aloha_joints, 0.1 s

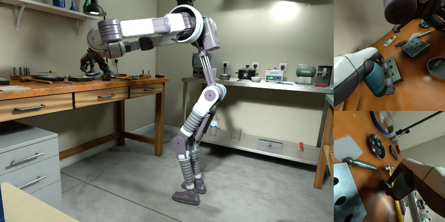R joints 101 -9 -103 34 58 -114 90, 825 -4 929, -44 -35 -83, 50 -86 10, 3, tips 20 43 152, 24 76 154, 9 55 79. L joints 89 61 -78 103 51 -56 47, 779 314 964, 4 -1 -100, -100 7 -4, 18, tips 24 -32 133, 25 -85 135, 8 -54 93. Torso joints 499. Base. Camera -545 1629 1069, 43 -88 -21, -90 -44 4
[1.562, 1.057, -1.365, 1.797, 0.886, -0.979, 0.827, 0.15, 0.024, -0.032, 0.133, 0.025, -0.085, 0.135, 0.008, -0.054, 0.093, 1.759, -0.150, -1.801, 0.601, 1.007, -1.995, 1.570, 0.02, 0.020, 0.043, 0.152, 0.024, 0.076, 0.154, 0.009, 0.055, 0.079, 0.499, 0.000, 0.000, 0.000]

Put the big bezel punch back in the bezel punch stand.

[1.564, 1.057, -1.365, 1.799, 0.886, -0.982, 0.827, 0.15, 0.024, -0.031, 0.133, 0.025, -0.085, 0.135, 0.008, -0.054, 0.093, 1.791, -0.055, -1.766, 0.804, 1.006, -1.989, 1.690, 0.00, 0.027, 0.074, 0.139, 0.030, 0.045, 0.141, 0.009, 0.055, 0.079, 0.499, 0.000, 0.000, 0.000]
